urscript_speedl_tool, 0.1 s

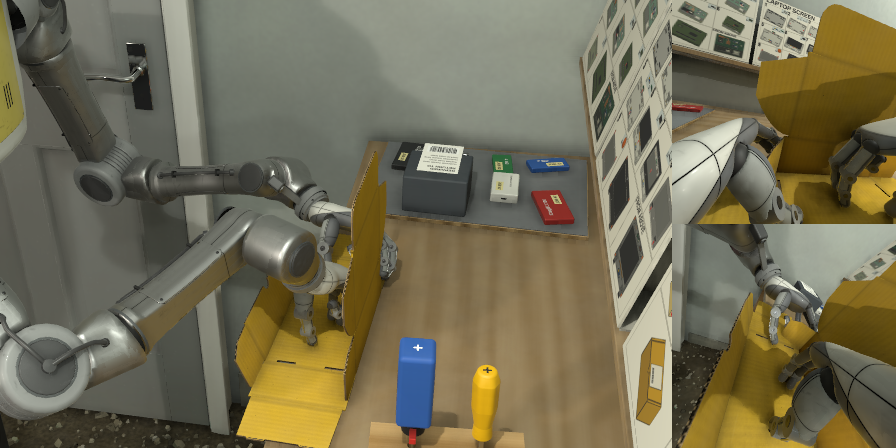R -28 860 1082, 0 100 -1, 58 1 81, 49, tips 14 21 134, 26 87 136, 7 85 136, -10 43 71. L 28 849 1199, 12 61 -78, -97 24 4, 72, tips 11 -7 133, 26 -95 135, 7 -94 135, -11 -43 71. Base. Camera 880, 0 53 85, 100 1 0

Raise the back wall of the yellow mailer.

speedl(in_tool([0.009, -0.026, -0.121, -0.09, 0.02, 0.29]), a=5) # right
rq_move(94) # right
set_thumb([-0.001, 0.010, 0.001]) # right
set_index([0.001, -0.032, 0.000]) # right
set_middle([0.000, -0.017, -0.005]) # right
set_ring([0.000, 0.000, 0.000]) # right
speedl(in_tool([0.000, 0.000, 0.000, 0.00, 0.00, 0.00]), a=5) # left
rq_move(114) # left
set_thumb([0.000, 0.000, 0.000]) # left
set_index([-0.004, 0.010, 0.001]) # left
set_middle([0.000, 0.000, 0.000]) # left
set_ring([0.000, 0.000, 0.000]) # left
set_base([0.000, 0.000, 0.00])
